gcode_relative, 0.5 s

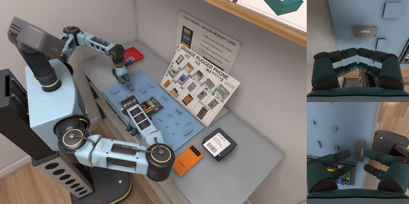R 345 -107 46, 17 -3 -98, -95 -29 -16, 25, tips 19 -21 109, 19 21 109, -19 21 109, -19 -21 109. L 369 238 78, 0 -1 -100, 20 -98 1, 0, tips 19 5 109, 19 -8 109, -19 -6 108, -19 7 108. Base. Camera 175 -588 900, 28 56 -78, 90 -44 1

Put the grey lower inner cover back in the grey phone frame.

T1 G91 G1 X-0.6 Y0.8 Z-15.9 A0.2 B-0.3 C-1.1 S25.0
T2 G91 G1 X0.0 Y2.5 Z-2.1
